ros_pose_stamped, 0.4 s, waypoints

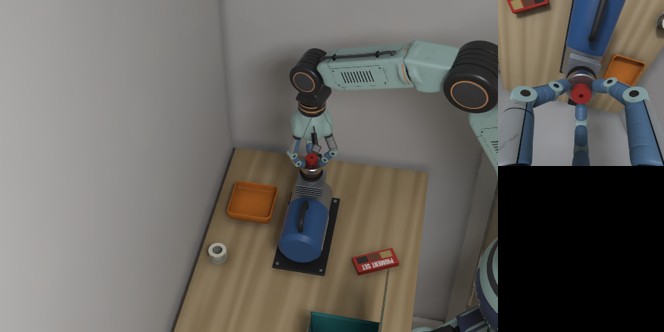R 388 -271 215, -1 0 -100, 81 -59 -1, 36, tips 0 -26 147, 22 13 147, -23 13 147. Camera 665 1020 1567, -7 -69 -72, -99 15 -4
pose: {position: {x: 0.3882, y: -0.2712, z: 0.2147}, orientation: {x: -0.891, y: -0.454, z: 0.002, w: 0.002}}
gripper: {position: 0.0362}
thumb: {thumb_x: 0.0000, thumb_y: -0.0258, thumb_z: 0.1467}
index: {index_x: 0.0223, index_y: 0.0131, index_z: 0.1467}
middle: {middle_x: -0.0229, middle_y: 0.0135, middle_z: 0.1466}

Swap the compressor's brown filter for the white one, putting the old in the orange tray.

pose: {position: {x: 0.3884, y: -0.2711, z: 0.2136}, orientation: {x: -0.999, y: -0.050, z: 0.002, w: 0.003}}
gripper: {position: 0.0360}
thumb: {thumb_x: 0.0000, thumb_y: -0.0263, thumb_z: 0.1462}
index: {index_x: 0.0219, index_y: 0.0133, index_z: 0.1467}
middle: {middle_x: -0.0227, middle_y: 0.0137, middle_z: 0.1462}
